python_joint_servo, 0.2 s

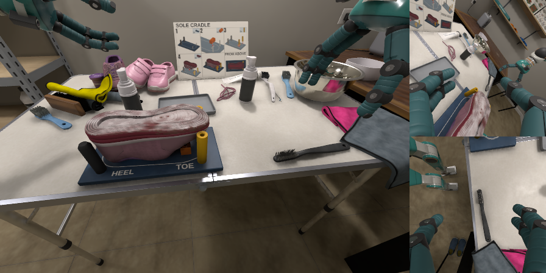R joints 93 84 -85 114 -77 65 -132, 422 -255 177, -6 21 -98, 100 -2 -7, 114, tips 0 -67 145, 12 65 147, -12 65 147. L joints 51 38 -5 79 -77 74 -108, 591 143 253, 22 -93 -31, -64 -38 67, 74, tips 0 46 145, 12 -45 147, -12 -45 146. Torso joints 446. Base. Head -6 41. Camera 189 -8 294, 75 -8 -66, -10 -99 0
right.servo_j([1.616, 1.461, -1.490, 1.998, -1.338, 1.139, -2.300])
right.gripper.move(0.114)
right.move_thumb(0.000, -0.067, 0.145)
right.move_index(0.012, 0.065, 0.147)
right.move_middle(-0.012, 0.065, 0.147)
left.servo_j([0.885, 0.671, -0.086, 1.374, -1.343, 1.295, -1.876])
left.gripper.move(0.074)
left.move_thumb(0.000, 0.046, 0.145)
left.move_index(0.012, -0.045, 0.147)
left.move_middle(-0.012, -0.045, 0.146)
torso.move(0.446)
base.move(0.000, 0.000, 0.000)
head.move(-0.104, 0.721)

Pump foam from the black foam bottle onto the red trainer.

right.servo_j([1.659, 1.433, -1.444, 2.006, -1.214, 1.132, -2.209])
right.gripper.move(0.107)
right.move_thumb(0.000, -0.064, 0.145)
right.move_index(0.012, 0.061, 0.147)
right.move_middle(-0.012, 0.061, 0.147)
left.servo_j([0.815, 0.726, -0.098, 1.515, -1.465, 1.203, -1.870])
left.gripper.move(0.075)
left.move_thumb(0.000, 0.047, 0.145)
